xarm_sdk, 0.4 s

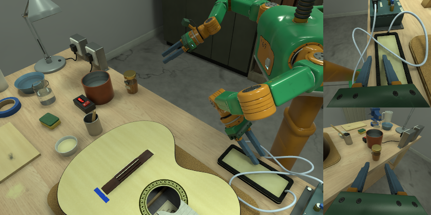R 470 -188 161, 84 5 -54, 6 -100 -1, 46. L 187 254 37, -52 52 -68, 70 71 0, 32. Camera 469 706 700, 3 -73 -68, -100 2 -6
right.set_servo_cartesian([470.5, -188.4, 160.5, -178.9, -57.6, 2.3])
right.set_gripper_position(489)
left.set_servo_cartesian([186.9, 254.3, 37.2, 180.0, -47.1, 135.3])
left.set_gripper_position(340)

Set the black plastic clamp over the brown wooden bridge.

right.set_servo_cartesian([470.7, -188.5, 160.4, -178.9, -57.6, 2.3])
left.set_servo_cartesian([184.9, 255.0, 26.6, 179.9, -47.1, 135.3])
